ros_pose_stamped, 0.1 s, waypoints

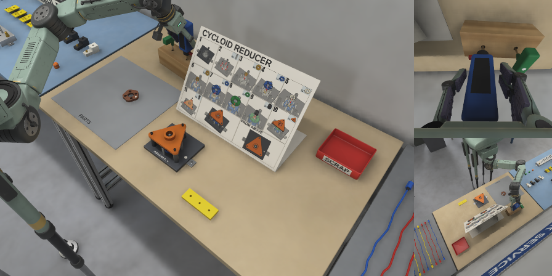R 841 -101 155, 49 -2 -87, 4 100 0, 66. Base. Camera 127 -839 831, 47 43 -77, 66 -76 -2
pose: {position: {x: 0.8409, y: -0.1014, z: 0.1554}, orientation: {x: 0.018, y: 0.967, z: -0.006, w: 0.255}}
gripper: {position: 0.0657}
base: {forward: 0.0000, left: 0.0000, turn_left: 0.000}

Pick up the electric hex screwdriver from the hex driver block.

pose: {position: {x: 0.8456, y: -0.1017, z: 0.1611}, orientation: {x: 0.019, y: 0.973, z: -0.002, w: 0.228}}
base: {forward: -0.0002, left: -0.0007, turn_left: 0.000}
